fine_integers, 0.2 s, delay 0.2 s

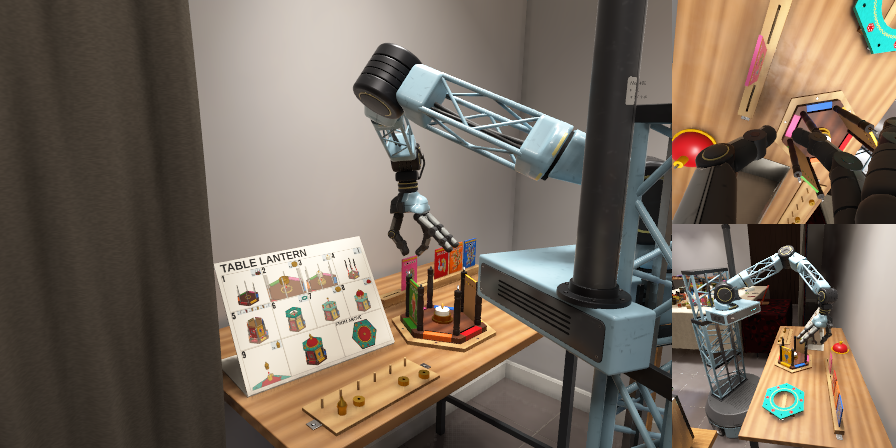R 729 108 993, -7 -5 -100, -72 -69 9, 20, tips 0 -22 176, 30 125 157, 0 21 178, -30 125 157. Base. Camera -551 699 1377, 94 -26 -21, -27 -96 -2
72921,10789,99326,28159,-12074,-719,1985,0,-2237,17555,3034,12467,15707,0,2078,17777,-3034,12454,15684,0,0,0

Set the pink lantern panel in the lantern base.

81211,7522,97480,26172,-16125,-755,1971,0,-2225,17562,3034,12462,15723,0,2091,17772,-3034,12474,15658,9,1,-2
